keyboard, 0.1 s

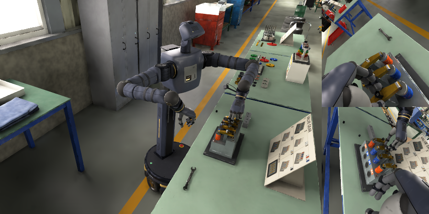R 153 735 1015, 0 100 0, 91 0 43, 24, tips 15 27 124, 23 66 126, 7 66 126, -10 40 66, -21 39 59. L 457 797 1156, 0 100 1, 46 -1 89, 19, tips 15 -30 124, 24 -64 125, 7 -64 125, -10 -40 66, -21 -39 60. Base. Camera 1823, 1 53 85, 100 -3 0

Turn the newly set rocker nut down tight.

R> x1 L> q9
